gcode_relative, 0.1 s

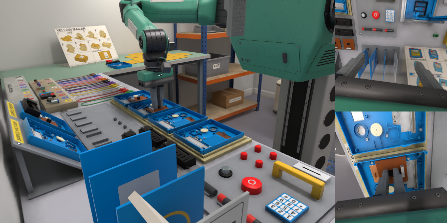R 434 -174 27, 0 0 -100, 99 12 0, 11. L 545 365 293, 0 0 -100, 0 100 0, 110. Camera 755 533 307, -42 -83 -37, -88 47 -5

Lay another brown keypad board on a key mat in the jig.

T1 G91 G1 X0.0 Y0.0 Z0.0 A0.0 B0.1 C0.0 S25.7
